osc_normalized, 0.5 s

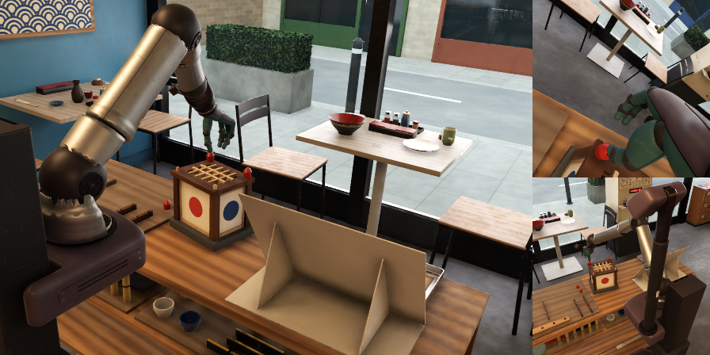R 672 166 1062, -1 0 -100, 100 -7 -1, 37, tips 14 20 124, 24 72 125, 7 73 125, -10 40 66, -21 39 59. Base. Camera -459 -744 1580, 77 50 -39, 56 -83 5

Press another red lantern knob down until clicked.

[-0.307, 0.372, 0.060, 0.000, 0.000, 0.000, 0.55, -0.003, 0.078, -0.012, -0.006, -0.018, -0.006, 0.000, -0.019, -0.006, 0.000, 0.000, -0.012, 0.000, 0.005, -0.013, 0.000, 0.000, 0.000]
